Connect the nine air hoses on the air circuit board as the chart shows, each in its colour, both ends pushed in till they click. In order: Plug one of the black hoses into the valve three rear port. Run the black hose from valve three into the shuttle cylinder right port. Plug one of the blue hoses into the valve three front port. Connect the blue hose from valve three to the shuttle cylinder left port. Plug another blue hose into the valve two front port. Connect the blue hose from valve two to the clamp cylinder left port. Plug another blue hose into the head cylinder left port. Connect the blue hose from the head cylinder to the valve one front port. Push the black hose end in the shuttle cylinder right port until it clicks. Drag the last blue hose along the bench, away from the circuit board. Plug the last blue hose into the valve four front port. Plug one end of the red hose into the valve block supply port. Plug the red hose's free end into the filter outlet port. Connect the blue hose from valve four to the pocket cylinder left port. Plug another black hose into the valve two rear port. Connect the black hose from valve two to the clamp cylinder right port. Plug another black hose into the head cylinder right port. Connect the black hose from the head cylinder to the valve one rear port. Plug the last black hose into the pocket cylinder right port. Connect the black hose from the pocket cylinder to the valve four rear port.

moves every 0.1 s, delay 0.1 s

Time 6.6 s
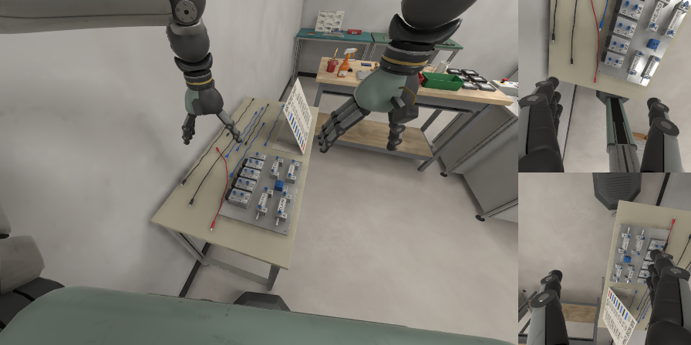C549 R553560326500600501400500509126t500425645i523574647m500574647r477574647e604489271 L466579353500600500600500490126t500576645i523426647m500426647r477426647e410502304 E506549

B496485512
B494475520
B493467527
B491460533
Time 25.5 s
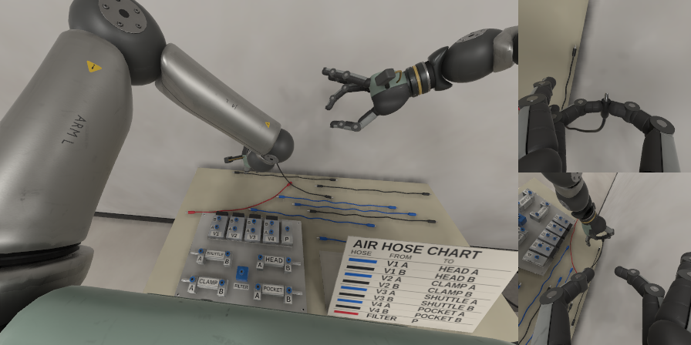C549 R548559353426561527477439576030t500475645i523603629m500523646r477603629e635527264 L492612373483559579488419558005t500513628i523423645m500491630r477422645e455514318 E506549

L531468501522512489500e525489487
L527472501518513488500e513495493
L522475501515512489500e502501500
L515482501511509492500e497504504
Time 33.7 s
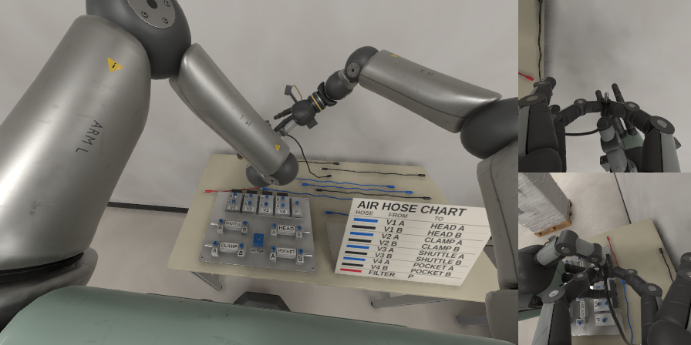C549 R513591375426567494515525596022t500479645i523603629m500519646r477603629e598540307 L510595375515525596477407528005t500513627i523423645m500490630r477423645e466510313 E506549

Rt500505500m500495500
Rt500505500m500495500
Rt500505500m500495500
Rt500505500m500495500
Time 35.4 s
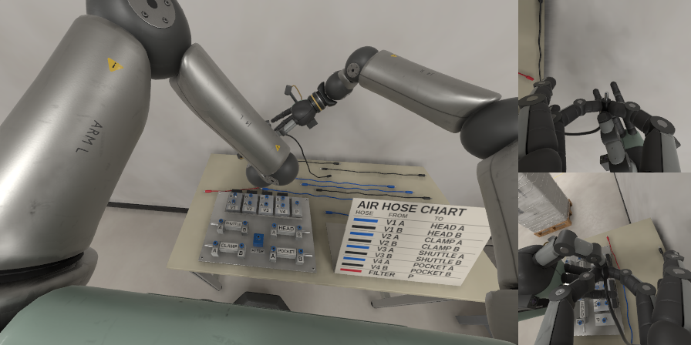C549 R513591375426567494515525596007t500487644i523588641m500512646r477588640e598540307 L510595375515525596477407528007t500514628i523423645m500489631r477423645e466510313 E506549

Ri500501499r500501499 Lm500499499
Lt500503500i500497499m500497500r500497499
Lt500507501i500490495m500492500r500490495
Lt500512501i500486492m500487500r500486493
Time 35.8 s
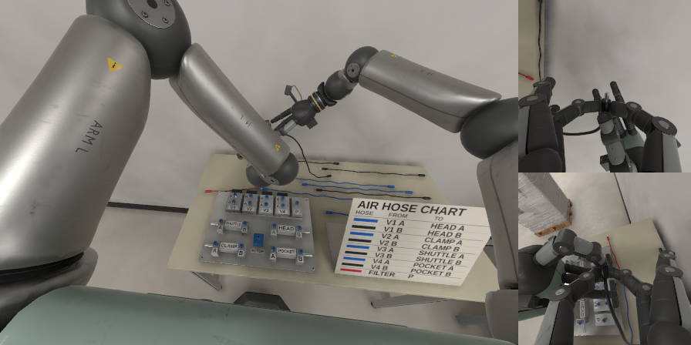C549 R513591375426567494515525596007t500487645i523585642m500512646r477585642e598540307 L510595375515525596477407528010t500516627i523422645m500488630r477422645e466510313 E506549

Lt500510501i500483489m500490500r500486492
Lt500505501i500485489m500495500r500487492
Lt500501501i500489491r500488491
Li500493494
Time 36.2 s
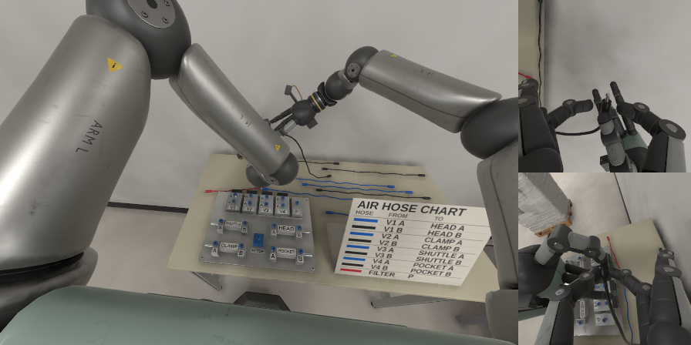C549 R513591375426567494515525596007t500487645i523584643m500512646r477584643e598540307 L510595375515525596477407528031t500525628i523405635m500477630r477407637e466510313 E506549

Li500496497
Lr500496496
Lr500496496
hold
Lr500497498
L497500498
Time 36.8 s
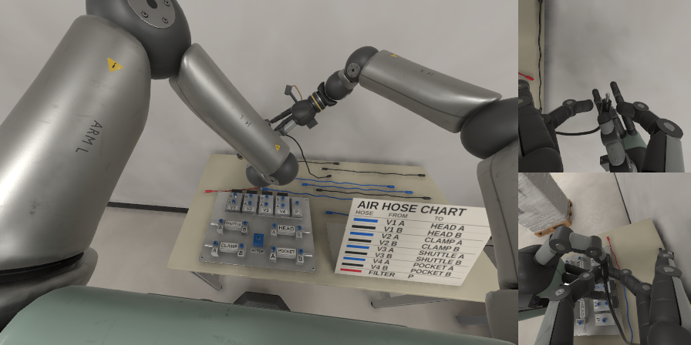C549 R513591375426567494515525596007t500487645i523584643m500512646r477584643e598540307 L510595375515525596477407528030t500525629i523398629m500477630r477400632e466510313 E506549

L494501498r500496497
L489501498r500498498
L479502498
L468502499
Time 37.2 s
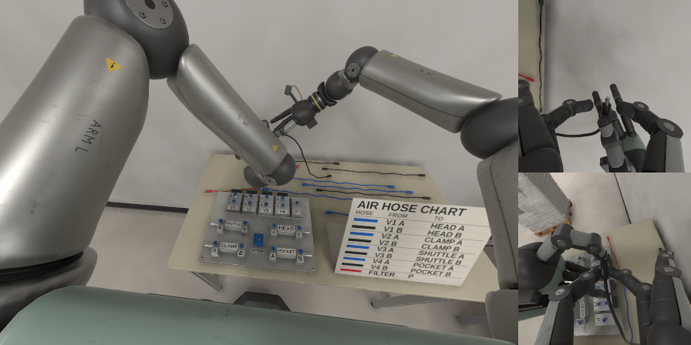C549 R513591375426567494515525596007t500487645i523584643m500512646r477584643e597540307 L508595375515525596477407528030t500525629i523398629m500477630r477397629e465510314 E506549

R498500497501499498500 L456497500r500498498
R497500496502496496500 L450489501500499500500e443486501
R495501493505491493500 L449480500499496501500e430488498
R494503490508487489500 L452473499497491501500e442485491
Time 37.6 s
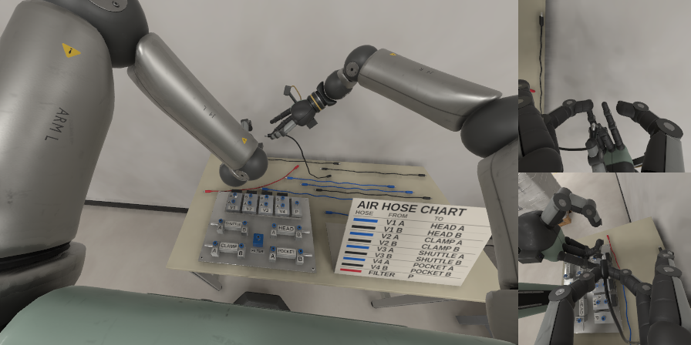C549 R513591375427569493513523596007t500487645i523584643m500512646r477584643e596538307 L491594376514525596477407528030t500525629i523398630m500477630r477399631e449507315 E506549

R494504488511483486500 L462468497494485502500e481474482
R496504486512481484500 L473464496492480503500e512464474
R497505484511480483500 L480463495490477503500e522460468
R497508484511480482500 L481464495488475501500e519463464
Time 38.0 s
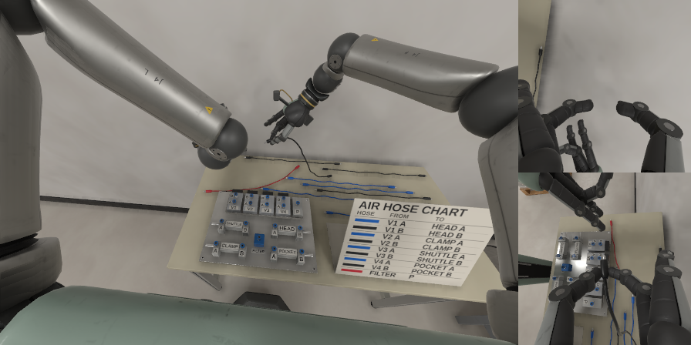C549 R511594370444582489493508599007t500487645i523584643m500512646r477584643e589528308 L474581376494533594474408530030t500525629i523398630m500477630r477399631e438496307 E506549

R494511484510480481500 L478465495486475499500e509469467
R492513483509480481500 L476467496484476497500e496480476
R491514483509481481500 L475472496482479493500e485490486
R492516482509482480500 L475475496481481490500
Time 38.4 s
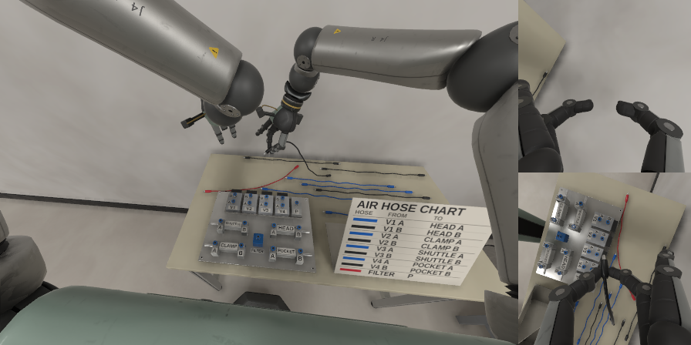C549 R509598364472595490464499593007t500487645i523584643m500512646r477584643e574518309 L463567374463550578462415537030t500525629i523398630m500477630r477399631e440482293 E506549

R493517481511482480500 L475476496480483488500
R494519481512482482500 L474479496480485486500
R495521480513482483500 L474480496481487483500
R494523479514482484500 L474481496482489481500e482499494
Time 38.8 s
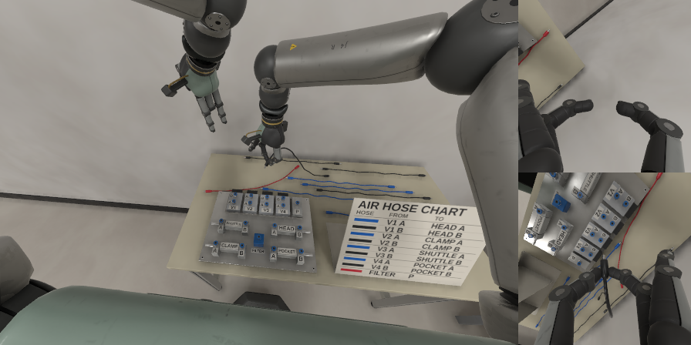C549 R507607357501600503440499580007t500487645i523584643m500512646r477584643e561512307 L453557372458576549438436546030t500525629i523398630m500477630r477399631e430481290 E506549

R494527478514484485500 L474481496484492479500e481500493
R495533477513487486500 L474480496486494477500e475505497
R497537481512491489500 L474484495488496475500e471510501
R500541486511493491500 L474486496490497474500
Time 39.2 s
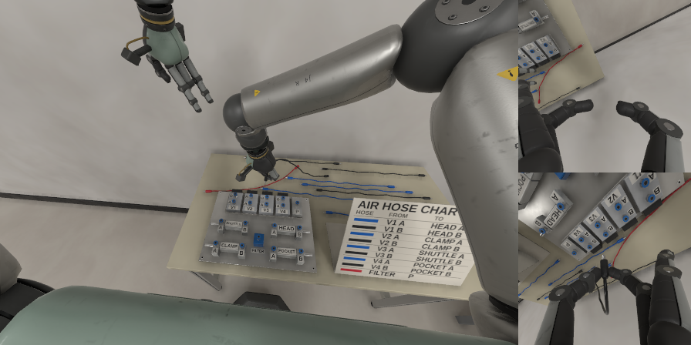C549 R505619348520595525422500563007t500487645i523584643m500512646r477584643e549512307 L442550371481595524417471548030t500525629i523398630m500477630r477399631e419481287 E506549

R506539498507496494500e485531510 L475490497492499474500
R513536508504498497500e499535513 L477492496494500473500
R515530514502499499500e512535514 L478496496496501473500
R514525514e512530511 L478498495499502473500
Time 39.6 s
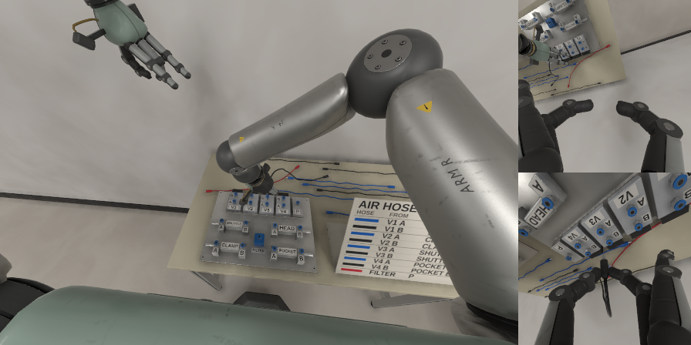C549 R507636348527589537418501558007t500487645i523584643m500512646r477584643e543523310 L432545369520597512413512548030t500525629i523398630m500477630r477399631e405487286 E506549

R510517509 L477500494501502472500
R504510503 L476502493503502472500
R501503500 L478502494504502474500
L482503494504502477500
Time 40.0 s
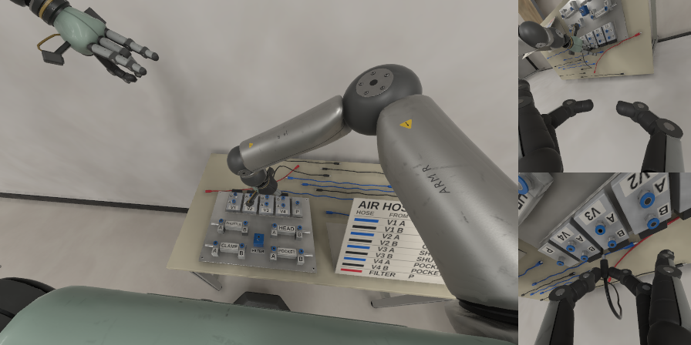C549 R511644352527588538418501557007t500487645i523584643m500512646r477584643e545532313 L422544367558581511427545551030t500525629i523398630m500477630r477399631e386500281 E506549

R502499499 L489502496504501483500
L495501498503501490500
L500499498501501496500
L502499498
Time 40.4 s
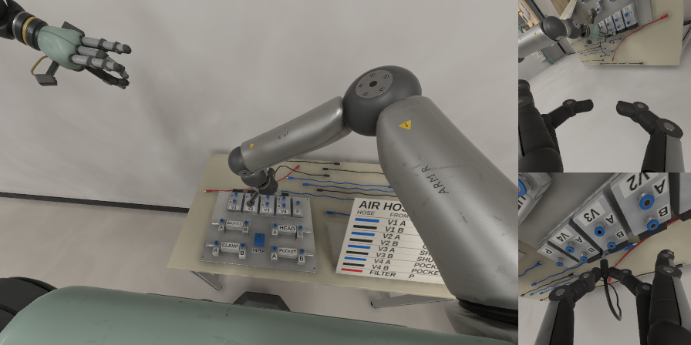C549 R512644352527588538418501557007t500487645i523584643m500512646r477584643e547532313 L416545366577562513442560555030t500525629i523398630m500477630r477399631e376512278 E506549

hold
hold
hold
hold
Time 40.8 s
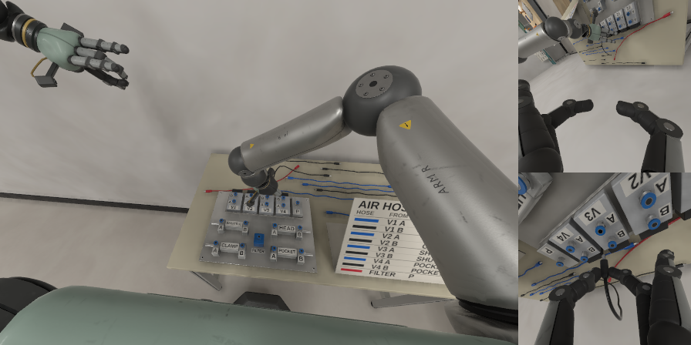C549 R511644352527588538418500557007t500487645i523584643m500512646r477584643e546532313 L416545366578562513443560555030t500525629i523398630m500477630r477399631e375512278 E506549

L503499498
R502499499 L505498498
hold
R502499499
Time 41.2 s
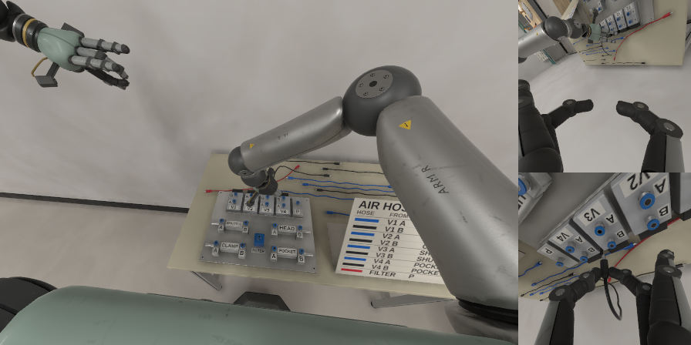C549 R511644352527588538418501557007t500487645i523584643m500512646r477584643e546532313 L417545366577562513442560555030t500525629i523398630m500477630r477399631e375512278 E506549

hold
hold
R499501499502500500500t500516492m500476489
R497503499503500500500
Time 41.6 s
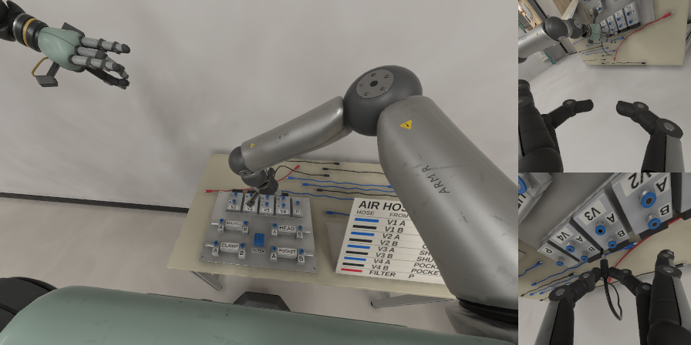C549 R512644353527588538418500557007t500487645i523584643m500512646r477584643e546532313 L417545366577562513443560555030t500525629i523398630m500477630r477399631e375512278 E506549

R494505499504500499500
R492505500505500499500e489514501
R493504500505500499500e492514501
R495503500504500500500e495512501
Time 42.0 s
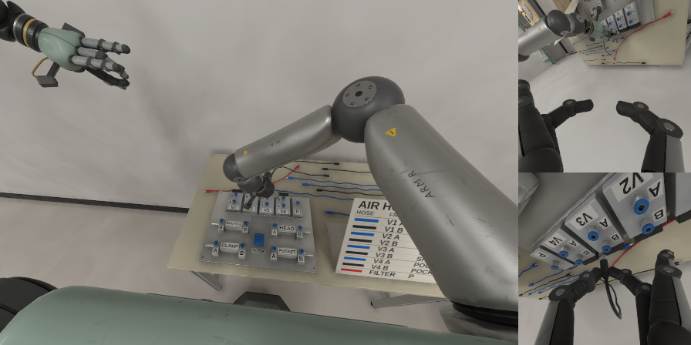C549 R509647353528585544418498557007t500488644i523584643m500512647r477584643e543536313 L417545366578562513443560555030t500525629i523398630m500477630r477399631e375512278 E506549

Re498509501
R500500499
hold
hold
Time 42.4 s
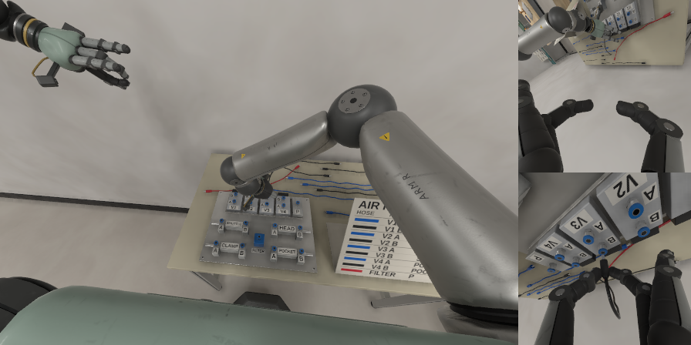C549 R507647353528584546418496557007t500488644i523584643m500512647r477584643e542539314 L417545366577562513443560555030t500525629i523398630m500477630r477399631e375512278 E506549

R501500498
R501502498
R501504499
R501504499
R501503499
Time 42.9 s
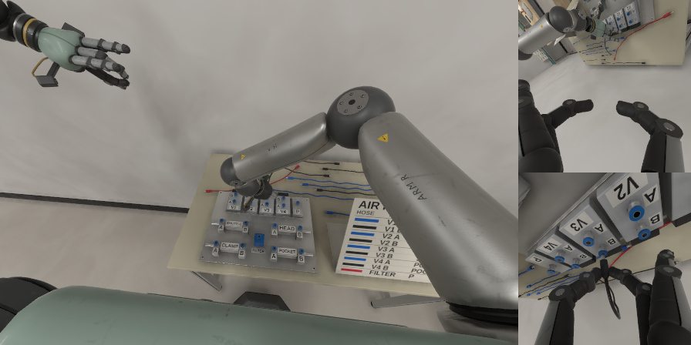C549 R507649353528584546418496557007t500488644i523584643m500512647r477584643e542540314 L417545366578562513443560555030t500525629i523398630m500477630r477399631e375512278 E506549

R501502498
R501501498
Rt500515493m500475487
hold
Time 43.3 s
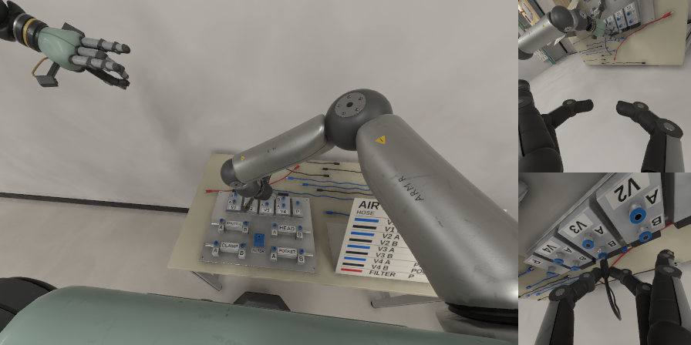C549 R507650353528584546418496557007t500488644i523584643m500512647r477584643e541540314 L417545366577562513443560555030t500525629i523398630m500477630r477399631e375512278 E506549

hold
Rt500521488i500505497m500466479r500505497
R502500498t500523487m500463476
R503501498t500524487m500462476
R503503498
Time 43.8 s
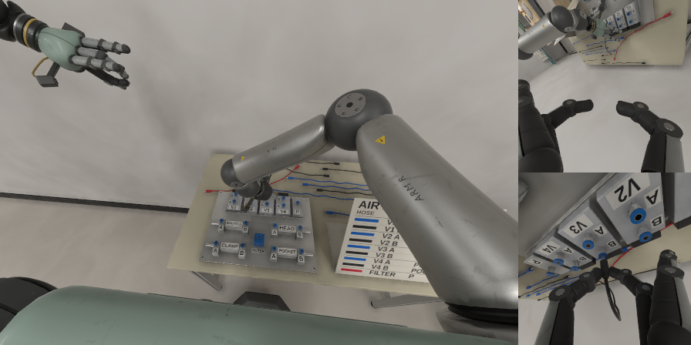C549 R507650353528584546418496557006t500488644i523586642m500512646r477587642e542540314 L417545366578562513443560555030t500525629i523398630m500477630r477399631e375512278 E506549

R502505498
R502507498
R502508498 L502499498
R501510498
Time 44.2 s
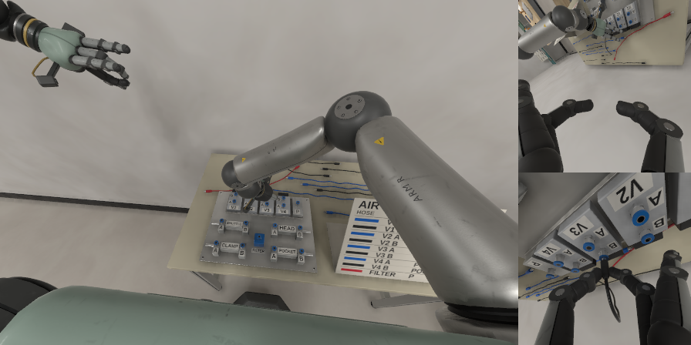C549 R508651353528584546418496557006t500489644i523589640m500512646r477589640e542541314 L417545366578562513443560555030t500525629i523398630m500477630r477399631e375512278 E506549

R501509498
hold
R501504498
R501501498
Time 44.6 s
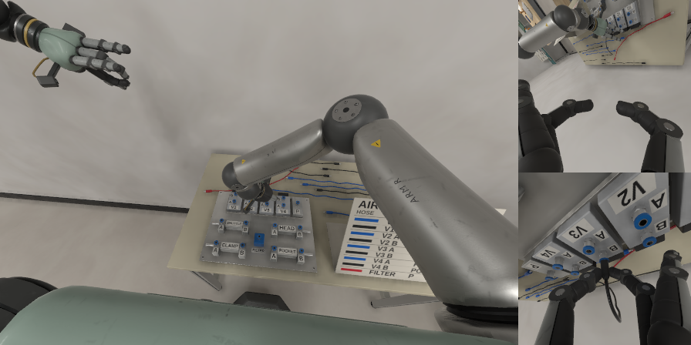C549 R508652353528584547418496557006t500489644i523589640m500512646r477589640e541543315 L417545366578562513443560555030t500525629i523398630m500477630r477399631e375512279 E506549

R502499498
R502498498
hold
R501498498
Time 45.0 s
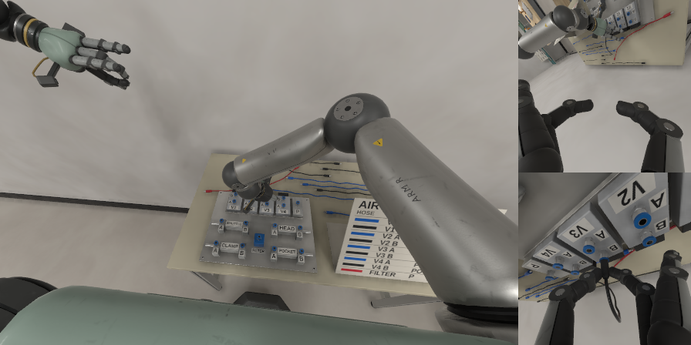C549 R508652353528584546418496557006t500489644i523589640m500512646r477589640e542542314 L417545366578562513443560555030t500525629i523398630m500477630r477399631e375512278 E506549

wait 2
Rt500518491m500470483
Rt500506498m500489496
Rt500499500m500500501
Rm500501500
Rt500499499
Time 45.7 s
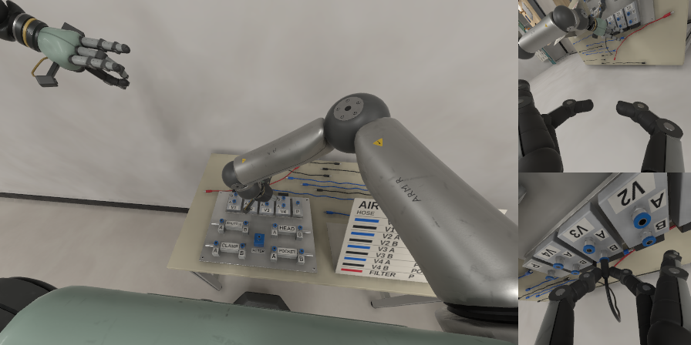C549 R508652353528584546418496557008t500488644i523589640m500513647r477589640e542542314 L417545366578562513443560555030t500525629i523398630m500477630r477399631e375512278 E506549

Rm500500499
Rt500497500m500501499
Rt500492500i500504497m500505499r500504497
Rt500492501i500509493m500506499r500509493
Rt500494501m500505500
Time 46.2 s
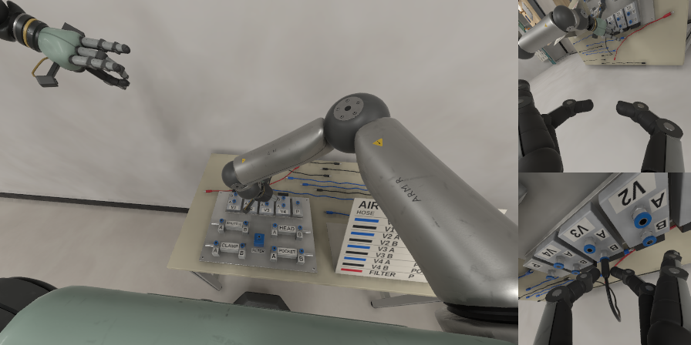C549 R508652353528584546418496557017t500483644i523590640m500517646r477590640e542542314 L417545366577562513443560555030t500525629i523398630m500477630r477399631e375512278 E506549

Ri500507495m500502501r500507495
hold
Ri500509493r500509493
R500498497m500499500
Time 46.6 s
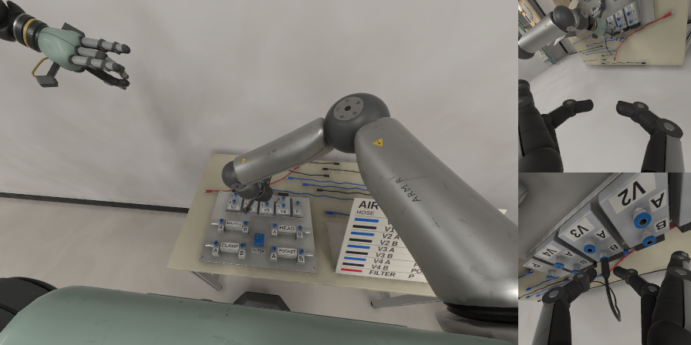C549 R508652353528584546418496557024t500479645i523596635m500521647r477596635e542542314 L417545366577562513443560555030t500525629i523398630m500477630r477399631e375512278 E506549

R497496494i500504496r500504496
R494492489i500504497r500503497
R492489486r500503497
R490482484e489489496
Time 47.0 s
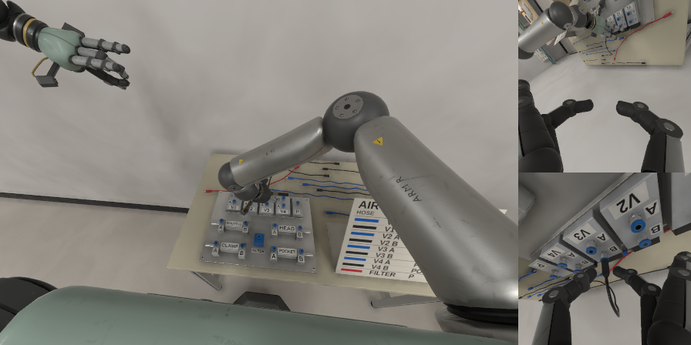C549 R506650350528584546418496557024t500479645i523600631m500520647r477599633e541541314 L417545366577562513443560555030t500525629i523398630m500477630r477399631e375512278 E506549

R489474483e490483495
R490464485e494476494
R494455489e493462489
R497447494e493447482
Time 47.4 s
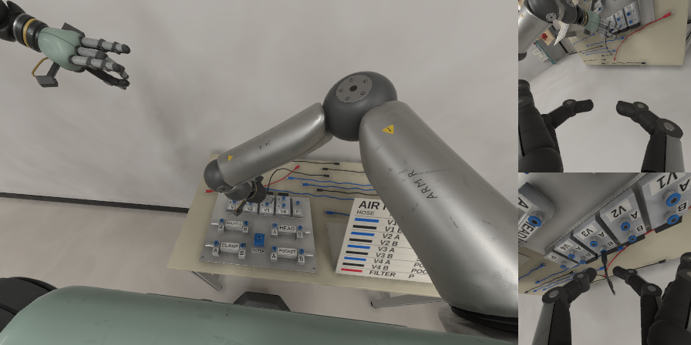C549 R501637344528584546418496557024t500479645i523603629m500520647r477600632e538533312 L417545366578562513443560555030t500525629i523398630m500477630r477399631e375512278 E506549

R500442497e495442476
R501439498e501446475
R501439499r500504496e504452473
R501440499e504457472
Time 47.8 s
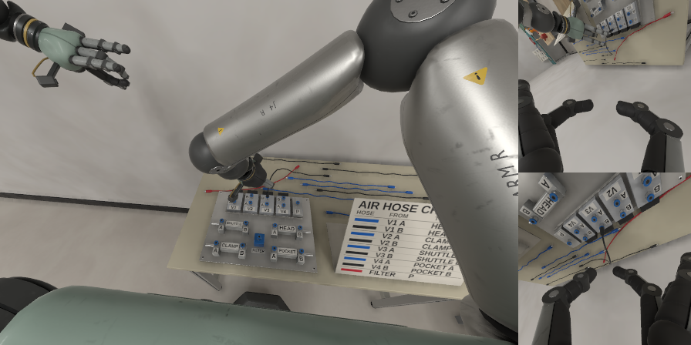C549 R500612343528584546418496557024t500479645i523603629m500520647r477600632e538509303 L417545366578562513443560555030t500525629i523398630m500477630r477399631e375512278 E506549

R501444499e505465474
R501458499e502474479
R501473499e497482482
R501486500e495490489
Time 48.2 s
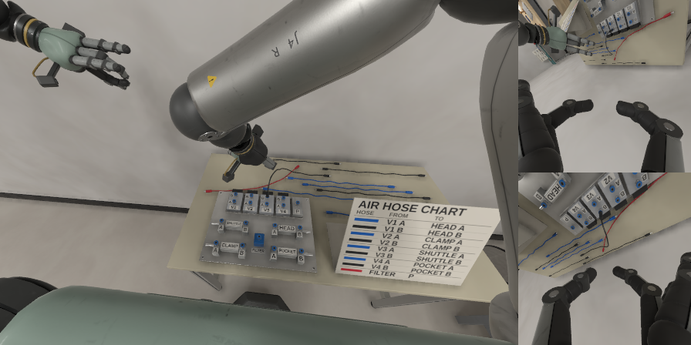C549 R500591343528584546418496557024t500479645i523603629m500520647r477600632e541493291 L417545366577562513443560555030t500525629i523398630m500477630r477399631e375512278 E506549

hold
R502499499
hold
hold
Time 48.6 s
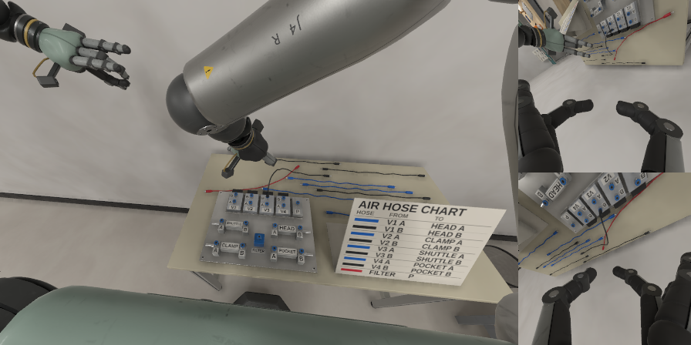C549 R500589343528584546418496557024t500479645i523603629m500520647r477600632e540490288 L417545366578562513443560555030t500525629i523398630m500477630r477399631e375512278 E506549

B507501500
B518502500
B530503501
B539504501
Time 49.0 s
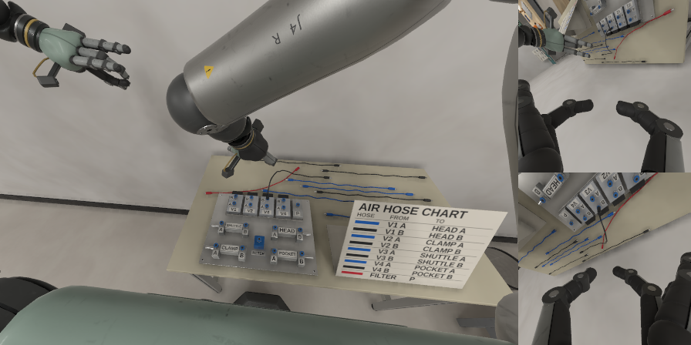C549 R500589344528584546418496557024t500479645i523603629m500520647r477600632e540490289 L417545367578562514443560556030t500525629i523398630m500477630r477399631e375513280 E506549

B545504501
B545504500
B539504500
B531503500
